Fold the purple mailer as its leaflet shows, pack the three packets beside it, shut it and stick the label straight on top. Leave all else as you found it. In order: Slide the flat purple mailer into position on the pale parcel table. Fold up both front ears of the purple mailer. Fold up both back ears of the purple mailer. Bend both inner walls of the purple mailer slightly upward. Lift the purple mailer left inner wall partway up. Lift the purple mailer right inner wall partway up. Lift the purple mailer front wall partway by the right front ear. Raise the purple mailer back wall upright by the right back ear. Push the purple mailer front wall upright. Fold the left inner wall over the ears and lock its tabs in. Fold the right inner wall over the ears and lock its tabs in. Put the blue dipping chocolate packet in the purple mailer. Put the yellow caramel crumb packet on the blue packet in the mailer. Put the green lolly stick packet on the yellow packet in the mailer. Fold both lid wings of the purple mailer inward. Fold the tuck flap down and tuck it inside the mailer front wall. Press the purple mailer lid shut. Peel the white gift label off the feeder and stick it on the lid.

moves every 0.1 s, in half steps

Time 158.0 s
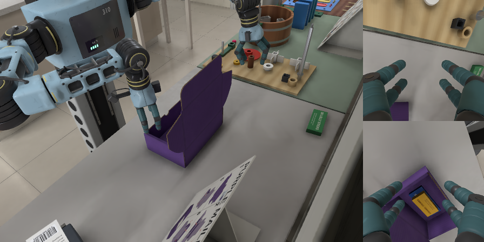C543 R460635400501600507471493595067t519458631i519542631m481542631r481458631e393585364 L556637478516598491589481459058t519537631i519463631m481463631r481537631e512578552

R335482423508564506500
R341482427508564506500
R349484431508566506500
R366484439508564506500
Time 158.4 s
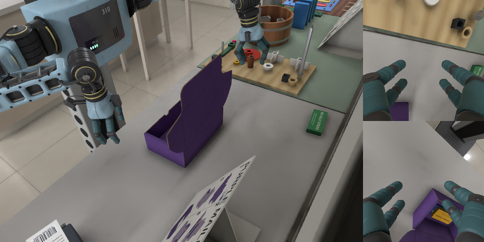C543 R436632388503599511506489599067t519458631i519542631m481542631r481458631e363584364 L556637478517598491589481460058t519537631i519463631m481463631r481537631e512578552

R384486447508562506500
R420490465506544504500
hold
R482498492500510502500
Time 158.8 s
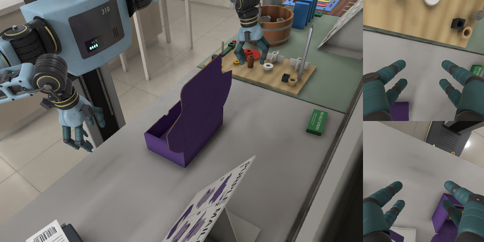C543 R423631383505599514528486595067t519458631i519542631m481542631r481458631e345584370 L556637478517598491589481460058t519537631i519463631m481463631r481537631e512578551

R494500498500504502500
hold
hold
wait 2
L498498500
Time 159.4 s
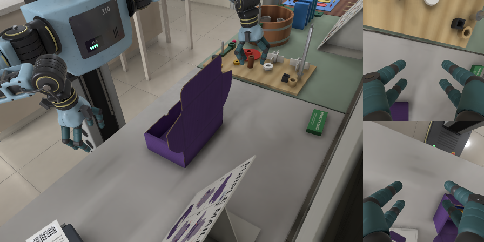C543 R423631382504599514530486594067t519458631i519542631m481542631r481458631e345584370 L556637478517598491589481460058t519537631i519463631m481463631r481537631e512578551

hold
hold
B503500499
B511499496
B524499491
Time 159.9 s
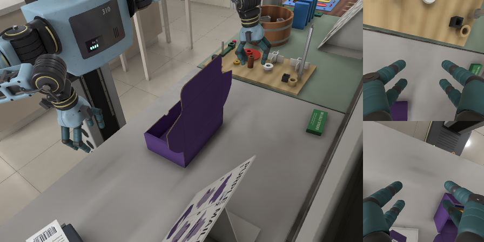C543 R424631381504599513530486594067t519458631i519542631m481542631r481458631e346584369 L557636476517598490589481459058t519537631i519463631m481463631r481537631e513578550

B536498486
B545498482
B551497481
B553497480
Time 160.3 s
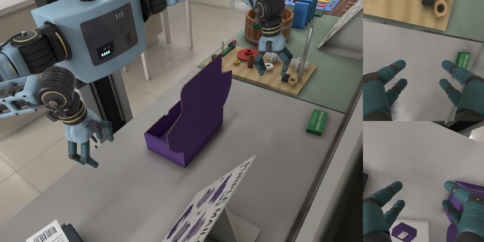C543 R432631369505599513534486593067t519458631i519542631m481542631r481458631e353584361 L569637457516598490587481455058t519537631i519463631m481463631r481537631e529578533

B551497481
B545497482
B537498486
B526499490
